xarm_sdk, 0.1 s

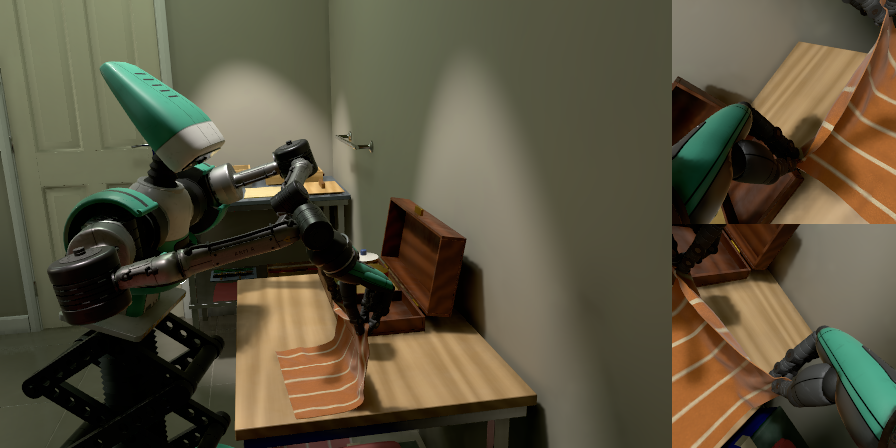R 576 -324 142, -1 0 -100, 75 66 -1, 0, tips 15 41 125, 25 50 125, 7 51 125, -10 43 56, -22 42 51. L 513 -121 121, 0 0 -100, -99 11 0, 0, tips 14 -38 125, 24 -48 125, 6 -49 125, -10 -43 56, -22 -42 51. Base. Camera 642 -1217 547, -12 96 -24, 99 11 -3
right.set_servo_cartesian([575.9, -323.8, 141.6, -179.6, -0.2, 131.0])
right.set_gripper_position(0)
right.move_thumb(15.4, 40.9, 124.9)
right.move_index(24.8, 49.7, 125.4)
right.move_middle(7.5, 51.2, 125.2)
right.move_ring(-10.1, 43.2, 55.9)
right.move_little(-21.9, 41.9, 51.0)
left.set_servo_cartesian([513.4, -121.5, 121.0, 179.7, 0.1, -96.3])
left.set_gripper_position(0)
left.move_thumb(14.3, -38.3, 125.4)
left.move_index(24.4, -47.9, 125.0)
left.move_middle(6.5, -49.3, 125.2)
left.move_ring(-10.1, -42.6, 55.8)
left.move_little(-22.0, -42.2, 51.0)
base.move(0.0, 0.0, 0.0)

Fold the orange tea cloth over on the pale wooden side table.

right.set_servo_cartesian([593.1, -319.1, 120.4, -179.9, 0.2, 130.9])
right.move_thumb(17.2, 60.6, 116.6)
right.move_index(21.3, 40.5, 121.6)
right.move_middle(5.9, 42.8, 120.9)
right.move_ring(-10.1, 42.8, 55.8)
right.move_little(-21.5, 42.0, 51.1)
left.set_servo_cartesian([529.9, -117.3, 100.0, 180.1, -0.2, -96.4])
left.move_thumb(16.6, -60.7, 116.8)
left.move_index(21.1, -39.7, 121.3)
left.move_middle(5.3, -41.1, 120.9)
left.move_ring(-10.2, -42.8, 55.5)
left.move_little(-21.4, -41.4, 51.3)
base.move(0.0, 0.1, 0.0)
